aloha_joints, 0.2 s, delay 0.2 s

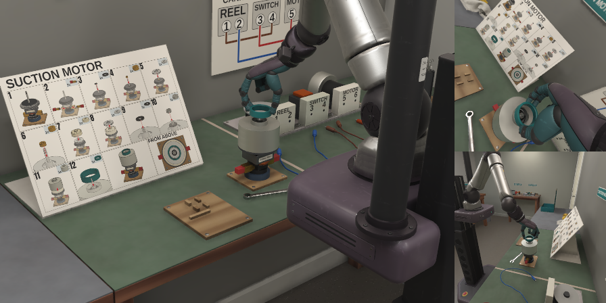R joints 9 42 -26 97 -104 -46 71, 567 -155 191, 0 0 -100, 90 43 0, 45, tips 14 17 124, 23 77 125, 5 77 125, -10 43 56, -22 42 51. Torso joints 787. Base. Camera -594 898 808, 70 -57 -43, -63 -78 2
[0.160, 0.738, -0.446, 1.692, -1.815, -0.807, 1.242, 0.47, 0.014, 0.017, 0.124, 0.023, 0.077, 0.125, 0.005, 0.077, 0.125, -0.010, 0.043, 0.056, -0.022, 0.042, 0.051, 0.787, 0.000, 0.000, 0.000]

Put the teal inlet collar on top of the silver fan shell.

[0.159, 0.764, -0.437, 1.687, -1.801, -0.796, 1.233, 0.31, 0.018, 0.059, 0.109, 0.021, 0.054, 0.119, 0.005, 0.056, 0.118, -0.010, 0.043, 0.056, -0.021, 0.042, 0.051, 0.787, 0.000, 0.000, 0.000]
